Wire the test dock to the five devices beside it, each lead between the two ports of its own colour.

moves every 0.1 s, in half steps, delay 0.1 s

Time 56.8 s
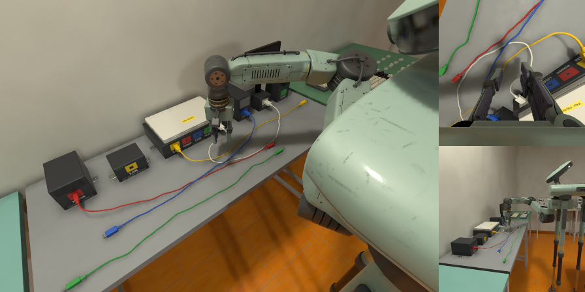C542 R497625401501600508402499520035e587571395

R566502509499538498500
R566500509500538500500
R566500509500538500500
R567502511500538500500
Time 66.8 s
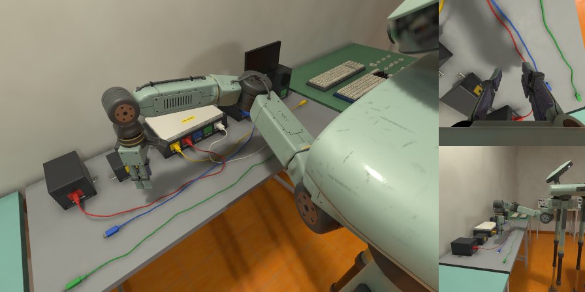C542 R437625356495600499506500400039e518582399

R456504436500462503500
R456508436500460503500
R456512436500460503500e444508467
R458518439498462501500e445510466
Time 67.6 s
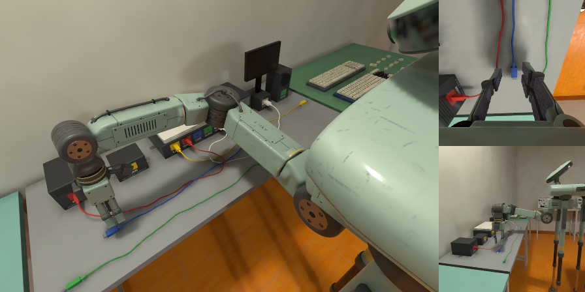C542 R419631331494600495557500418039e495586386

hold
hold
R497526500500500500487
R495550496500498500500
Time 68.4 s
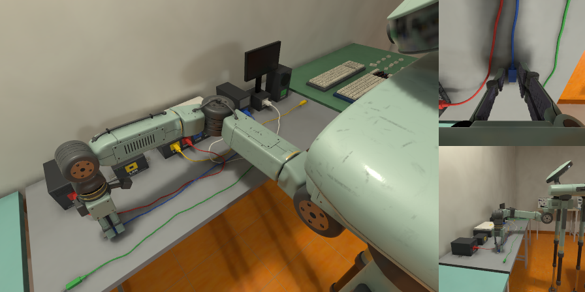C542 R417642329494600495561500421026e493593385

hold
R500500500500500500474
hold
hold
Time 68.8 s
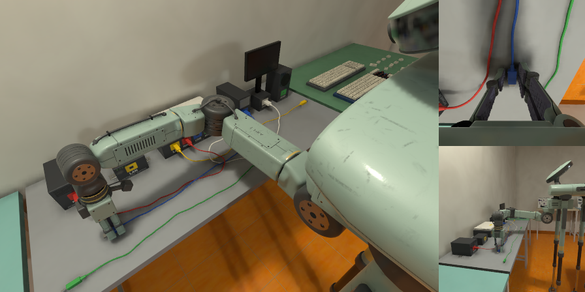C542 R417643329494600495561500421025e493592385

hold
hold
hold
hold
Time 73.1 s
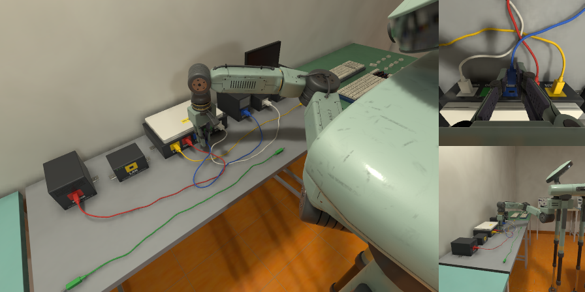C542 R479634410495600506420500441016e571586404

R494500509
R487500517
R486500518
R489500515
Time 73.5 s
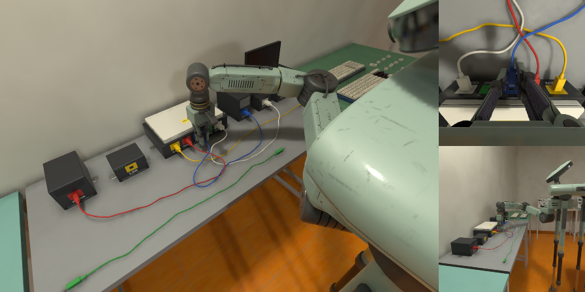C542 R477634412495600506420500441016e569586405

R491500514
R491500514
R486498518
R482500523
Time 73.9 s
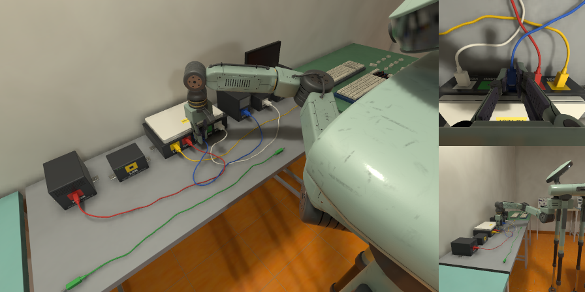C542 R476634414496600505420500440016e567587405

R485500521
hold
R496500505
R500500497
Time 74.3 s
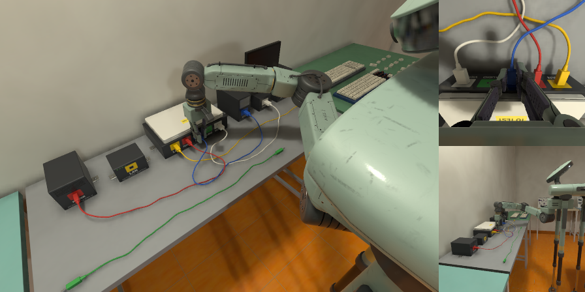C542 R475634415497600505420500440016e566587405

R502498496
R502498496
hold
hold
R502498496500500500510
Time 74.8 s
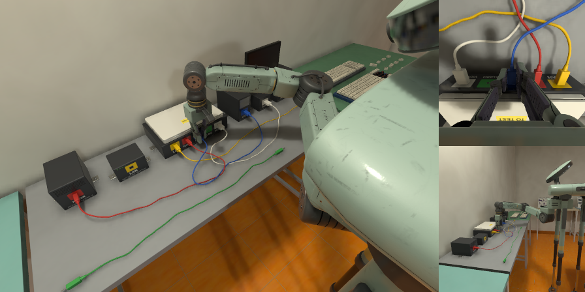C542 R475634415495600507420500441016e567587405

hold
hold
hold
hold
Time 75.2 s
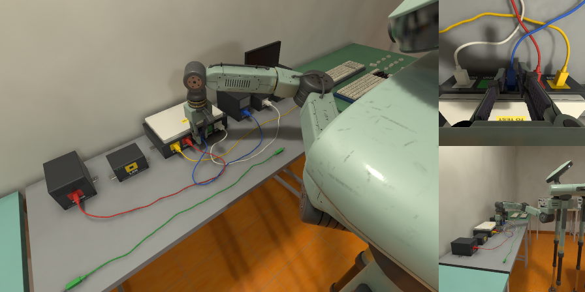C542 R475633414495600507420500441026e567587405

hold
R510484497500504500500e509488496
R529458489500508500500e526470488
R556448496500516500512
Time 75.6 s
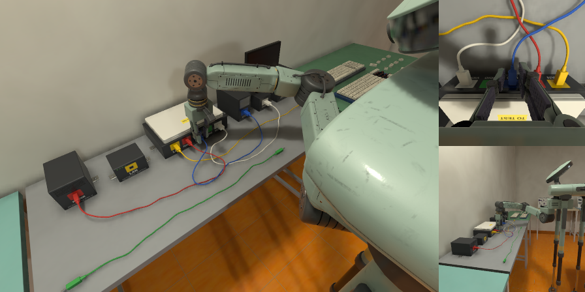C542 R477632414495600507418500442026e568586405

R582460522500528500500
R598480547500538500500
R598494557497540500500e579500472
R599500562499540498500e570498471
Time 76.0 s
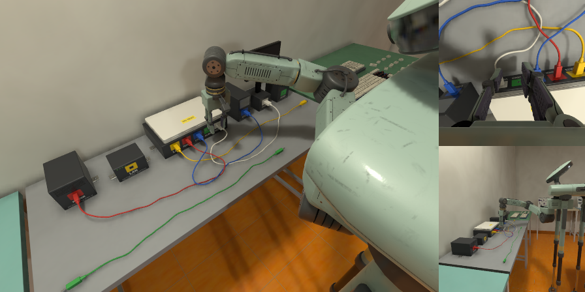C542 R494624419496600508408500460038e581583401

R600502563499538498500e567498469
R599502562500538500500
R597500563500540500500
R597500563502540499500e544500473
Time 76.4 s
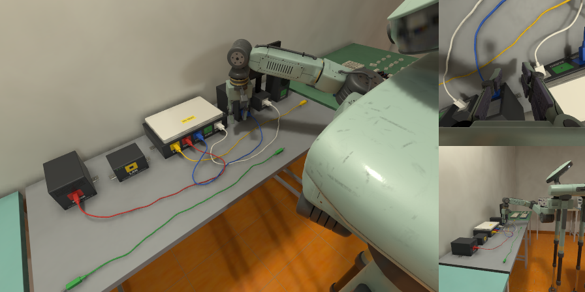C542 R514625432498600508401499487038e595583395

R597502563500540497500e542498472
R599502562502538499500e536496474
R600500563500538500500
R597500563500538500500
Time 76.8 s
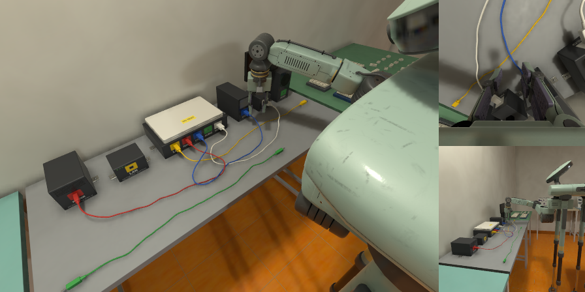C542 R535625445501600508401500516038e604583389

R597500563502540499500e518502487
R596502561502540499500e515496487
R600500563502540499500e510496490
R598502560499538498500e500498500
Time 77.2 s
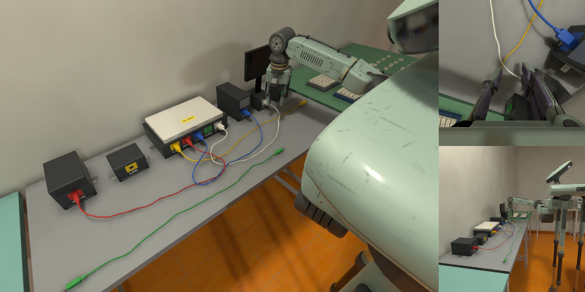C542 R558625460503600507411499546038e609584385

R599502562500538497500e495498504
R597506563502540499500e492500506
R596512564502540499500e483506515
R589524559502538499500e481510519
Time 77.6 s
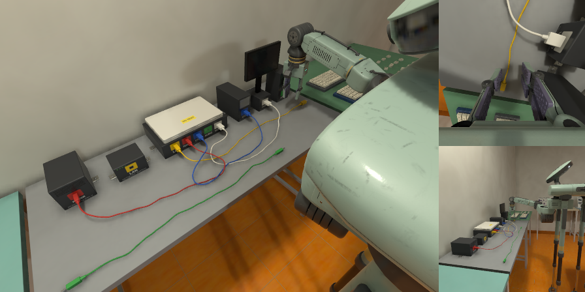C542 R576626471505600505425500566038e608584386

R579534551502534499500
R557530538502524499500
R528518519502512499500
hold
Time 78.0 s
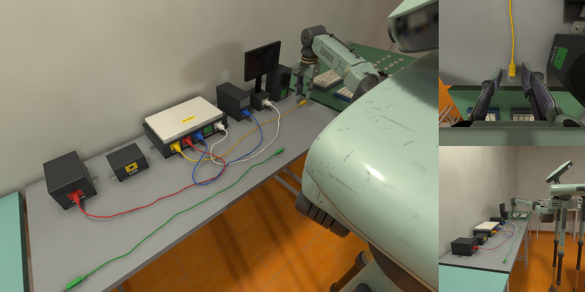C542 R590631480506600504441500581038e604587390

hold
hold
R498500501
R500512503500500500487
R502538503
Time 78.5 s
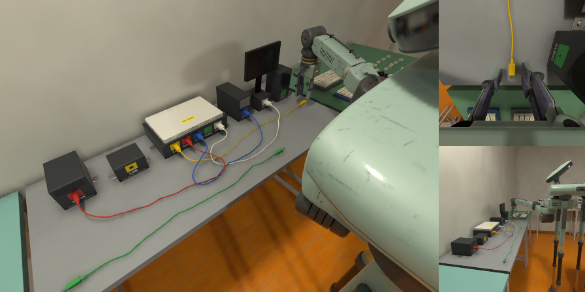C542 R590631480506600505441500581038e604587390

R504554502
R504554502
R501536502
R500518500
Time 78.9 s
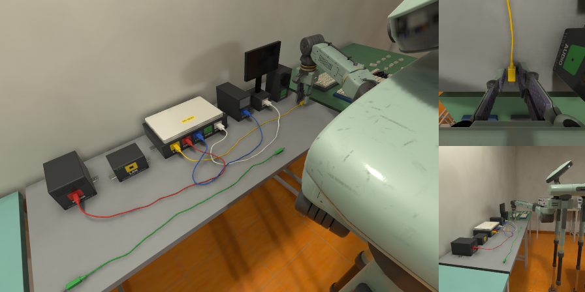C542 R591640481506600505441500581025e605592390

hold
hold
R501500502500500500475
hold
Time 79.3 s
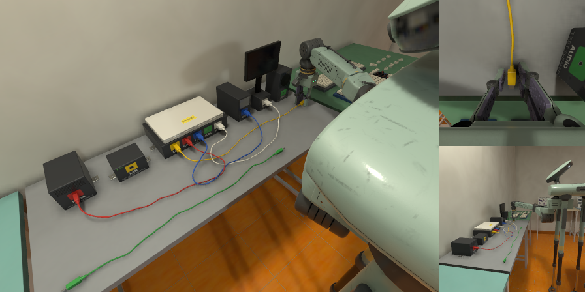C542 R591643481506600505441500581025e605593390

R500500500
hold
hold
hold
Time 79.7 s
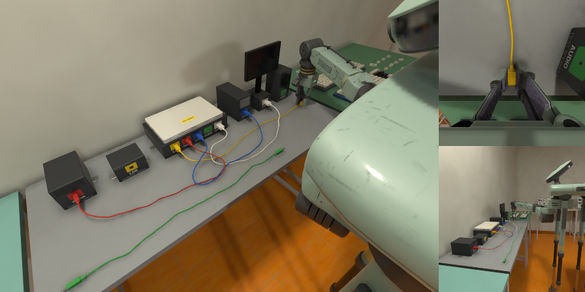C542 R591643481506600505441500581015e605593390

hold
hold
hold
hold
R500464500500494500500e494472499
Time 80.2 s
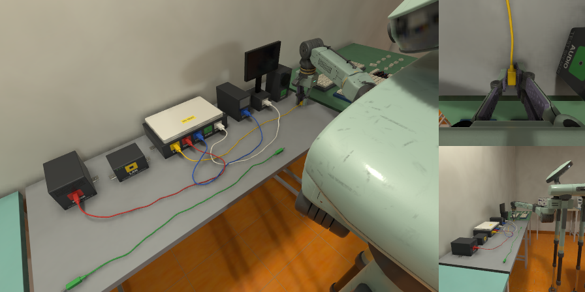C542 R591643481506600505441500581015e605593390

R496428501500488500500
R471410501500484500500
R443424497500480500500
R417456481499476498500
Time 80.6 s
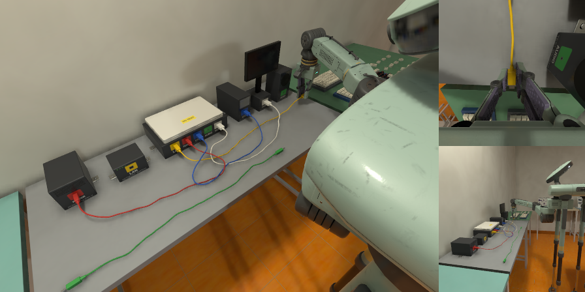C542 R589631481505600505436499577015e603587391

R403482462500474500500e509488491
R401500446500476500500e519494486
R404500436498476501500e519500486
R408500431498476501500e516502488
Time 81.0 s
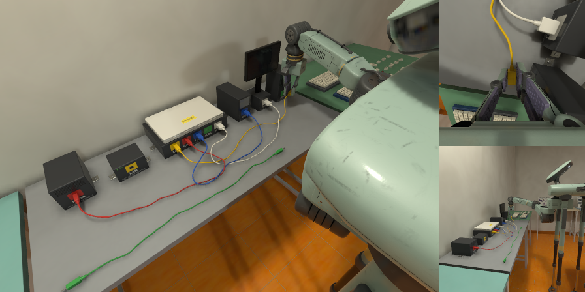C542 R570625474506600507423500564015e603583390

R408502431498476501500e508500494
R408500431498476501500e502500499
R405500430498476501500e495498504
R405502430498474501500e490498507
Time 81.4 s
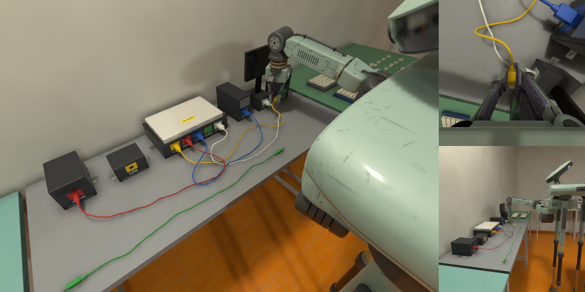C542 R551625460505600508413500550015e605583388

R405500430498474501500e482500513
R409500433498476501500e478496514
R405500430498476501500e473496517
R408500431498476501500e470498520
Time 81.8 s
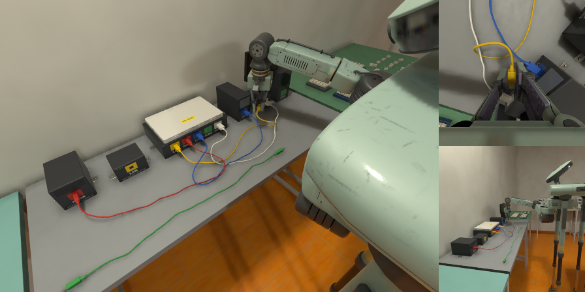C542 R532625446503600508406500533015e602583390

R408500431498476501500e462496523
R407500434498476501500e456496524
R406500432498476501500e447492526
R409500433498476501500
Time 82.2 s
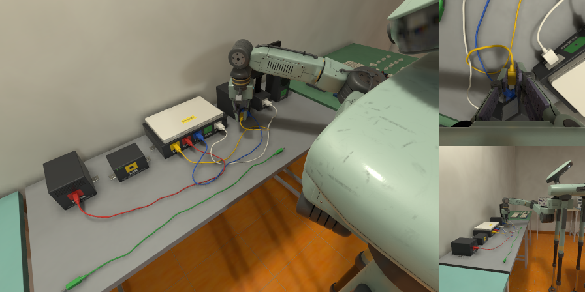C542 R512625431502600508401500516015e594581395

R407500429500476500500
R405500430500476500500e430494526
R406500432500476500500e425490522
R406500432498476501500e421492520
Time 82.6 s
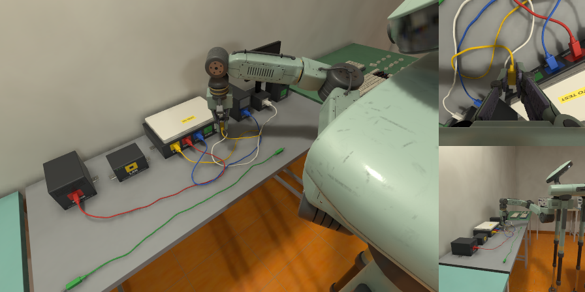C542 R493625417501600508400501499015e581580400

R405500430500474503500e417496518
R408500431500476503500e413494513
R408500431500476500500e408494510
R406500432500476500500e405494505
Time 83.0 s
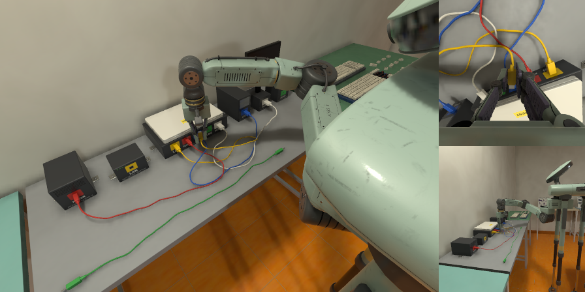C542 R474626403499600508402500481015e564578404

R406500432498476501500e403496499
R409500433500476503500e406498494
R409500433501476502500e405498488
R406500432501474502500e400498481
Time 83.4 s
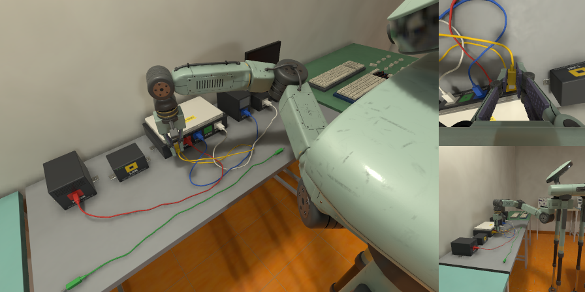C542 R455626389498600507406500465015e543577404

R406502432500476500500e401500476
R409506433498476501500e406504472
R413514437500476503500e412510470
R433536459500482503500e436522480
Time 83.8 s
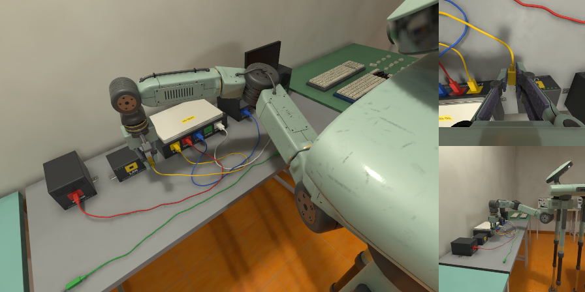C542 R433626373497600507415501447015e517578397

R458550479501488502500e460526489
R482538496
hold
R501500502498500501500
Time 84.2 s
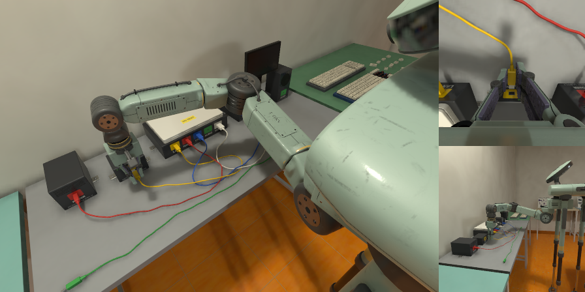C542 R425634369496600507419501441015e512581395

hold
R500500503
R491500511
R484500519
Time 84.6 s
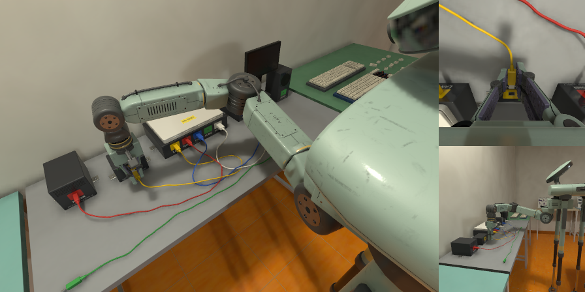C542 R425634369495600506420500441015e512582396

R484500519
R489500515
R489500515
R487500519
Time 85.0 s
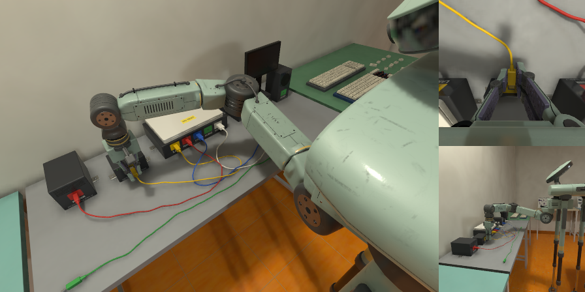C542 R422634372495600506420500441015e511582395

R482500523
R482500526
R482500523
R487500517
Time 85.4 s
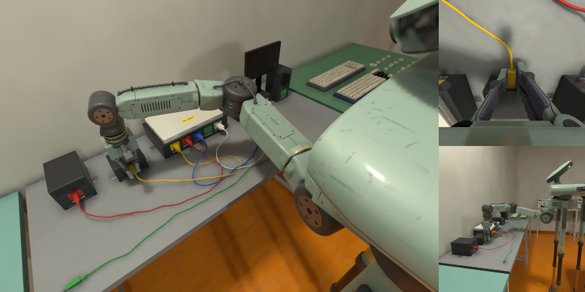C542 R420634375497600505420501440015e509584394

R495500506e506490501
R500500497
R502500496
hold
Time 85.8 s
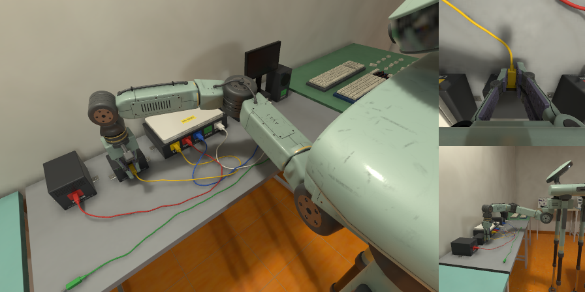C542 R420634375496600506420500441015e510582395

hold
R500498497500500500510
hold
hold
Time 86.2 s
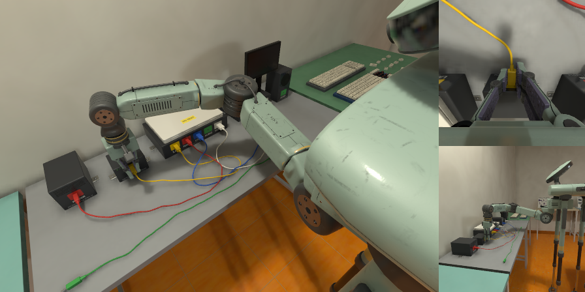C542 R421634375495600506419500441016e510582395

hold
R504496499
R519474489500506500500
R540450481500512500509
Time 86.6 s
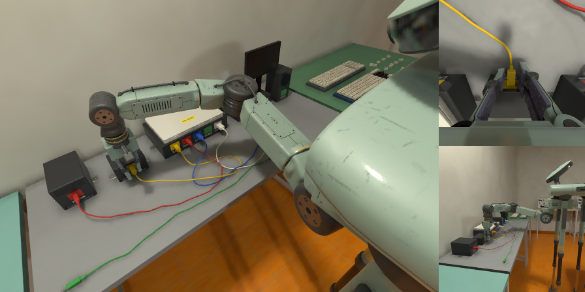C542 R421634374495600506420500441025e510582395

R571450488500522500500e556464516
R594468504500532500500e579468524
R607486519499540498500
R608496523499540498500
